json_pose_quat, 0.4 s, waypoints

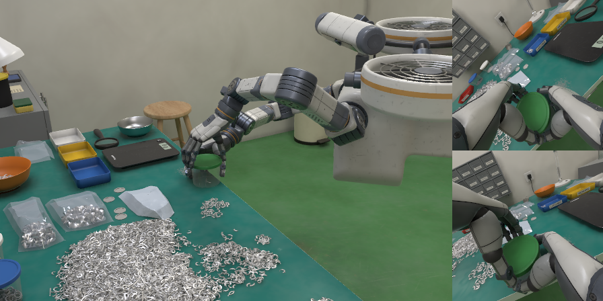R 443 244 28, -21 83 -52, 97 24 -1, 76, tips 15 0 125, 24 92 125, 6 91 126, -10 43 56, -22 41 51. L 440 249 73, 0 0 -100, -85 -52 0, 88, tips 15 5 124, 21 -99 125, 4 -98 125, -13 -92 122, -28 -94 107. Camera -42 1509 663, 29 -88 -39, -95 -30 -3
{"right": {"position": [0.443, 0.244, 0.028], "rotation": [0.388, -0.537, -0.686, -0.300], "gripper": 0.076, "thumb": [0.015, 0.000, 0.125], "index": [0.024, 0.092, 0.125], "middle": [0.006, 0.091, 0.126], "ring": [-0.010, 0.043, 0.056], "little": [-0.022, 0.041, 0.051]}, "left": {"position": [0.440, 0.249, 0.073], "rotation": [0.000, 0.873, -0.488, 0.000], "gripper": 0.088, "thumb": [0.015, 0.005, 0.124], "index": [0.021, -0.099, 0.125], "middle": [0.004, -0.098, 0.125], "ring": [-0.013, -0.092, 0.122], "little": [-0.028, -0.094, 0.107]}}

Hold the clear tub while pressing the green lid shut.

{"right": {"rotation": [0.389, -0.537, -0.686, -0.300], "gripper": 0.090, "thumb": [0.015, -0.008, 0.124], "index": [0.024, 0.101, 0.125], "middle": [0.006, 0.100, 0.126], "ring": [-0.010, 0.042, 0.057], "little": [-0.021, 0.040, 0.052]}, "left": {"position": [0.439, 0.249, 0.072], "rotation": [0.002, 0.873, -0.488, 0.000], "gripper": 0.095, "thumb": [0.015, 0.012, 0.123], "index": [0.021, -0.106, 0.124], "middle": [0.003, -0.106, 0.125], "ring": [-0.013, -0.100, 0.122], "little": [-0.028, -0.101, 0.104]}}
